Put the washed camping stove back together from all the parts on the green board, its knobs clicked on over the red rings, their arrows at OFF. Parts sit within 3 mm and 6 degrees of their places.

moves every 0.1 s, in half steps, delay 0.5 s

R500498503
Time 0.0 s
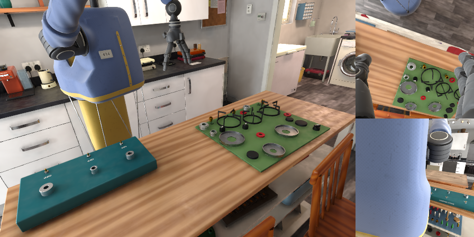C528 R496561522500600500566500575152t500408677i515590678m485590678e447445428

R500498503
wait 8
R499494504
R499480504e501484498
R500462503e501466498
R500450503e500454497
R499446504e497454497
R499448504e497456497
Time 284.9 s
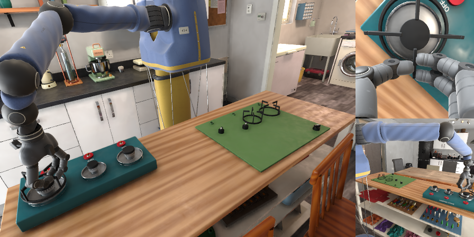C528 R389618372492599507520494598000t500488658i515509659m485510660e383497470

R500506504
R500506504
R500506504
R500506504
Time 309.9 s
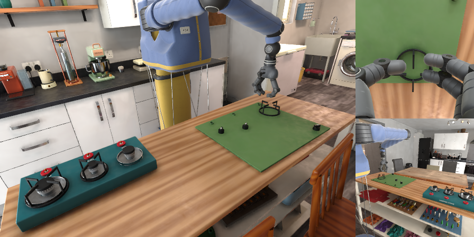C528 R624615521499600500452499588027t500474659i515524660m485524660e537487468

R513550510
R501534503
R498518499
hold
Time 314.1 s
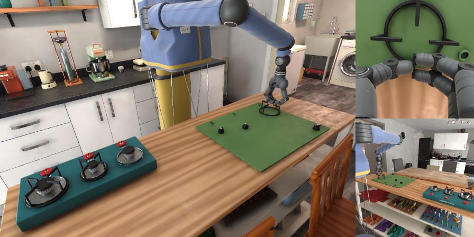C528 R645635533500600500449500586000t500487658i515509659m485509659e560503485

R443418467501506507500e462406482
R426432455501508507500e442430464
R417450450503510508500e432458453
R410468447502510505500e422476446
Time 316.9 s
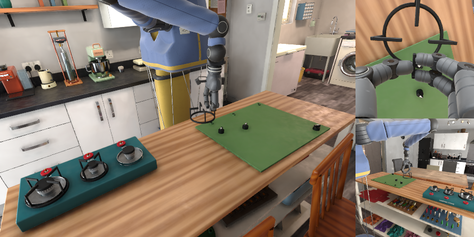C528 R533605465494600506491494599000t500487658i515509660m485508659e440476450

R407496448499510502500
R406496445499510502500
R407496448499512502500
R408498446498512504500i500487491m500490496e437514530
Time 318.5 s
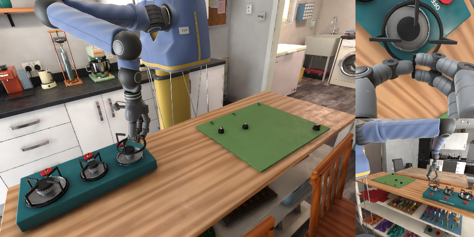C528 R455612417496600508519493598000t500487658i515508660m485509660e378491474

hold
hold
hold
R503494504
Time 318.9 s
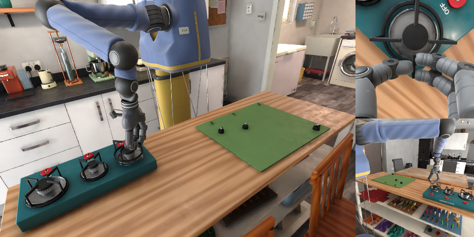C528 R453618415496600507519493598000t500487658i515508660m485509660e378492473

R504492506
hold
hold
R501496503
hold
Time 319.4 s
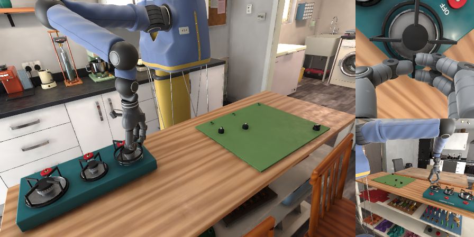C528 R453618415496600507519494598000t500487658i515508660m485509660e378492473

R501496503500502500500
R498494504500502496500m500489494
R498496504501502494500
R498502504
R500506504
R501508503
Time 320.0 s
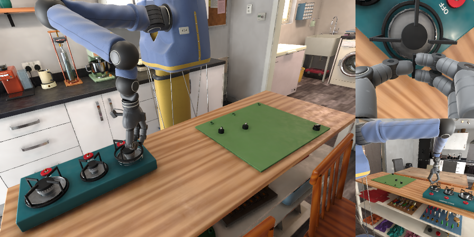C528 R453617416495600507519494598000t500487658i515508660m485509660e378492473

R501506503
R501506503
R500506504
R500508504
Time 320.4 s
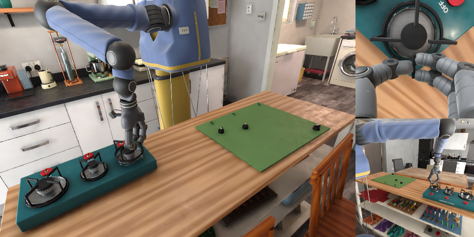C528 R453618416499600508520493598000t500487658i515508660m485508660e376493474

R500508504
R501506503
R501504503
R501500503
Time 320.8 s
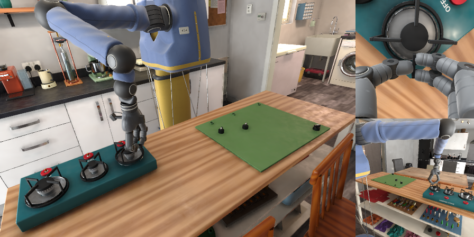C528 R453620416499600508520493598000t500487658i515508660m485508660e377494474

R501498503
hold
hold
Rt500509495i500491494m500492496
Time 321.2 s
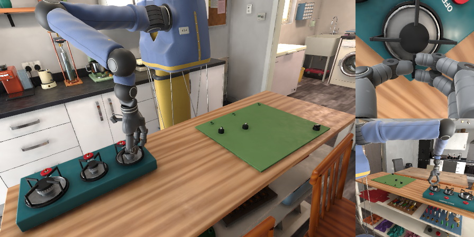C528 R453623416499600508521492598000t500487658i515508660m485508660e377495474

Rt500503499i500497499m500498499
Rt500499500i500501500m500501500
Rt500498500i500502500m500502500
Rt500497499i500503499m500503499
Rt500496499i500505499m500505499
Rt500487500i500514500m500514500
Rt500481501i500520501m500521501
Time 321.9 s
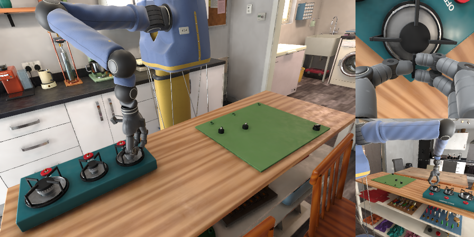C528 R453624416499600508520493598000t500487658i515509660m485509660e377495474

Rt500486500i500517500
Rt500493500i500510500m500510500
hold
hold
R501492503
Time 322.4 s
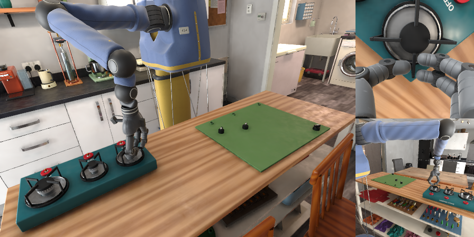C528 R453623416499600508520493598014t500480658i515516660m485516660e378495474

R501486503
R503480504
R505470504496500498500
R516464508494500499500
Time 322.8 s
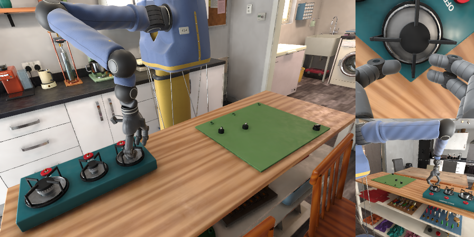C528 R453623416499600508521493598044t500466658i515532660m485533660e378495474

R545470517494500499500e510488493
R581480525494500499500e536482475
R603486526494498499500e552482465
R610490529494498499500e560482462
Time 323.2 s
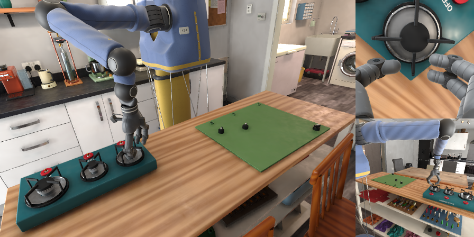C528 R453622416499600508520493598044t500466658i515532660m485533660e377494474

R610494529496496498500
R607494530498496499500
R609494531
R609496531501496498500e586488458
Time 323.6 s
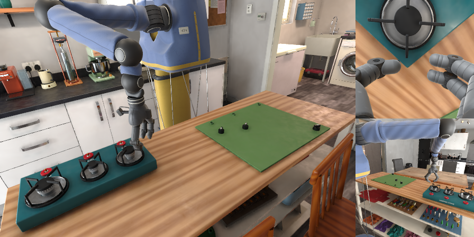C528 R465616419500600502520498598044t500466658i515532660m485533660e382491471

R610496529501494498500e591486461
R610496529e589492464
R612498530498496499500e590500467
R610496529498496499500e593498471
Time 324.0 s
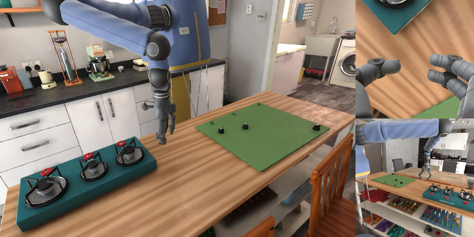C528 R485615424499600500518500598044t500466658i515532660m485533660e394488464

R610496529501496498500e596498474
R609496531501496498500e599500478
R610496529500496500500e600502480
R610496529500496500500e600504485
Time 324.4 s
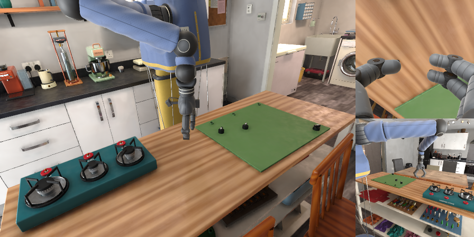C528 R509615430500600500515500599044t500466658i515532660m485533660e414485455

R610496529500494500500e600504489
R610496529e598504493
R610496529499496497500e603508497
R609496531499496497500e603508502
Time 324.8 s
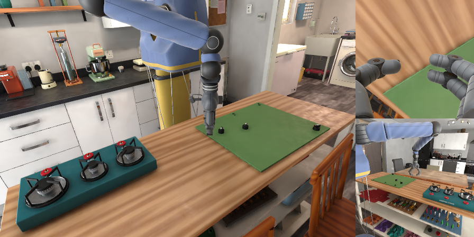C528 R533615436500600500513500599044t500466658i515532660m485533660e435484449

R609496531498496499500e599510504
R610498529498496499500e604512509
R610498529500496500500e606510514
R610496529501496498500e600510518
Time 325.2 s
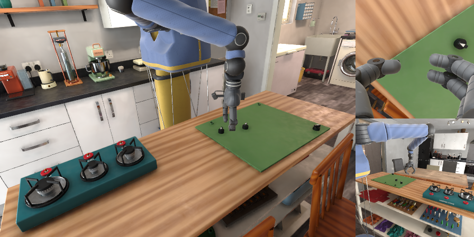C528 R556615442499600500509500600044t500466658i515532660m485533660e458484447

R609496531499496497500
R609496531498494499500
R610496529
R610496529498496499500e607516536
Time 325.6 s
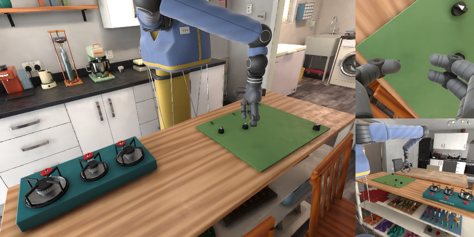C528 R580615448499600500506500600044t500466658i515532660m485533660e481485448

R610496529499496497500e602510541
R610498529499496497500
R609498531498496499500
R609498531498496499500
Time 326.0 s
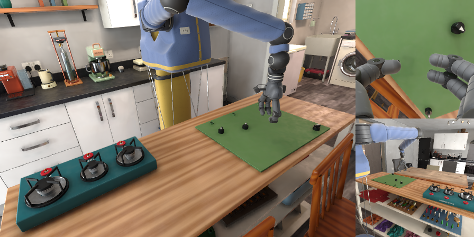C528 R606615454499600500502500600044t500466658i515532660m485533660e509487455

R610502529498496499500
R608508528498496499500
R607518530498496499500
R603528530497496496500e606546589
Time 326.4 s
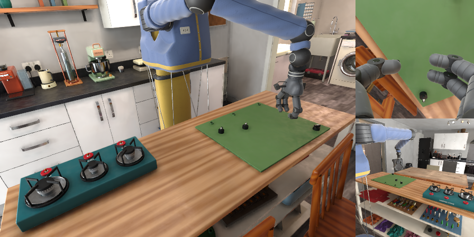C528 R630615460500600501500499600044t500466658i515532660m485533660e531489465

R596546527e600560593
R580560522496498498500e591576598
R550570516e568580580
R525560507
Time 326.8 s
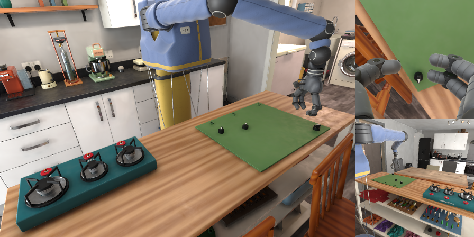C528 R650616465499600501497499600044t500466658i515532660m485533660e548493476

R507540499
R498528504
R496510500
hold
